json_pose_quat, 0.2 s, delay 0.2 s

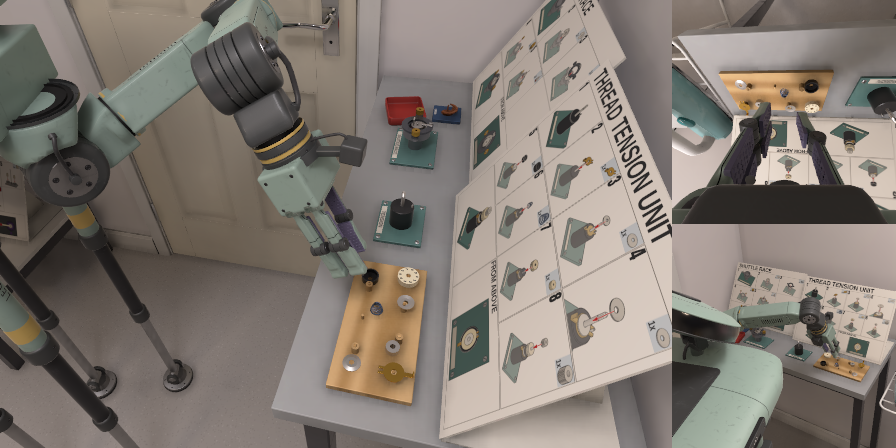R 664 -214 111, 44 -22 -87, 33 94 -7, 33. Camera 642 -589 529, 1 71 -70, 100 -4 -2
{"arm": {"position": [0.664, -0.214, 0.111], "rotation": [0.240, 0.152, 0.956, -0.076], "gripper": 0.033}}

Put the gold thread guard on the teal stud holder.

{"arm": {"position": [0.701, -0.288, 0.108], "rotation": [0.116, 0.199, 0.973, -0.032]}}
